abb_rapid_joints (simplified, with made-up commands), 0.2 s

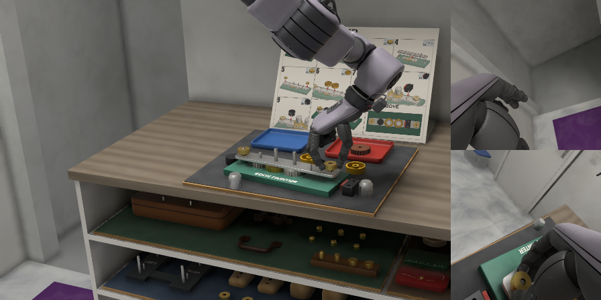R joints -1 46 67 85 -86 -114, 295 -520 68, 0 1 -100, 1 100 1, 18, tips 14 28 124, 22 63 125, 5 60 125, -12 43 55, -28 40 51. L joints 22 23 85 23 -70 -2, 593 425 230, 0 0 -100, -100 0 0, 96, tips 15 12 123, 26 -105 124, 5 -106 125, -16 -106 122, -40 -102 103. Torso joints 623. Base. Camera -985 -478 599, 92 13 -36, 11 -99 -7
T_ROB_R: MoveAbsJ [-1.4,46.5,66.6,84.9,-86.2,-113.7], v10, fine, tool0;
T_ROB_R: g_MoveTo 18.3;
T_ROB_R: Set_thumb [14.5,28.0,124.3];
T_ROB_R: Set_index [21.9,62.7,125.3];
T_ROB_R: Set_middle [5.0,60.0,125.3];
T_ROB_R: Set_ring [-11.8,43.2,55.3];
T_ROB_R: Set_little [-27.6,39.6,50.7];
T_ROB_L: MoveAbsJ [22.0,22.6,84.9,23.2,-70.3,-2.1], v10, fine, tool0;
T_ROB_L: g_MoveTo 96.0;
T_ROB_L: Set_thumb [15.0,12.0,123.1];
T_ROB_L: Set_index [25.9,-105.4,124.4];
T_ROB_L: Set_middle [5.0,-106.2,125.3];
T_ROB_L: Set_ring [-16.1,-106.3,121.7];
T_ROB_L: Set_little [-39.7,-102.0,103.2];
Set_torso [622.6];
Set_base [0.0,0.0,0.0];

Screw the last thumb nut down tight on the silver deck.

T_ROB_R: MoveAbsJ [-10.7,51.1,72.9,94.9,-70.1,-99.0], v200, fine, tool0;
T_ROB_R: g_MoveTo 3.6;
T_ROB_R: Set_thumb [17.4,49.7,117.3];
T_ROB_R: Set_index [20.9,51.3,122.2];
T_ROB_R: Set_middle [5.0,49.9,121.2];
T_ROB_R: Set_ring [-11.6,42.4,55.9];
T_ROB_R: Set_little [-27.5,40.2,50.7];
T_ROB_L: MoveAbsJ [21.9,22.6,85.0,23.2,-70.3,-2.0], v10, fine, tool0;
Set_base [0.0,0.1,0.0];
